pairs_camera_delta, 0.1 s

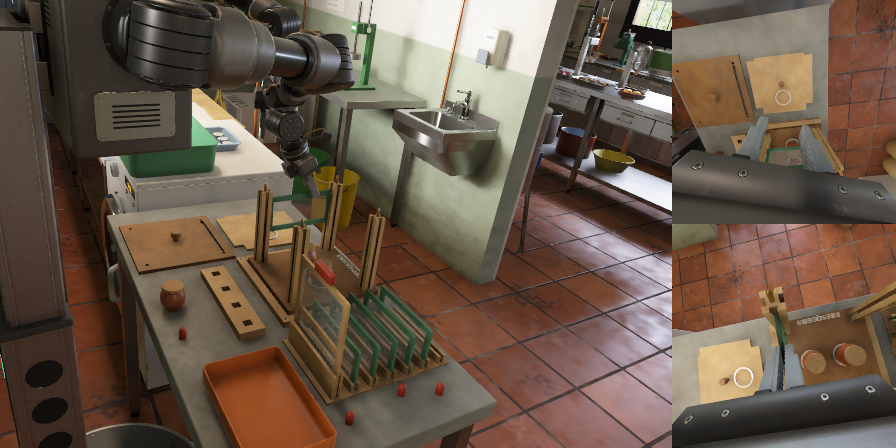R -59 -84 1393, 30 73 61, 51 42 -75, 5. L -171 -244 1462, -12 89 45, 98 4 20, 45. Base. Camera 762, 12 -89 -45

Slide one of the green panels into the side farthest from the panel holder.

R: position x=-6 y=+43 z=+22 rotation rx=+0.2 ry=+0.0 rz=-0.2 grip=-5 | L: position x=+0 y=-1 z=-1 | base forward=+0 left=+0 turn_left=+0.0
